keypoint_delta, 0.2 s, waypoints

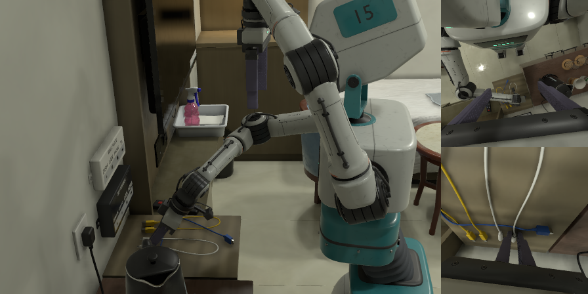R -242 893 1257, -57 82 9, -15 0 -99, 16. L 76 401 1176, 0 100 0, -23 0 -97, 128. Base. Camera 909, -2 42 91, 100 4 0

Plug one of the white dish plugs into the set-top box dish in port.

R509500499500500499500500499 L500500500 B500500500
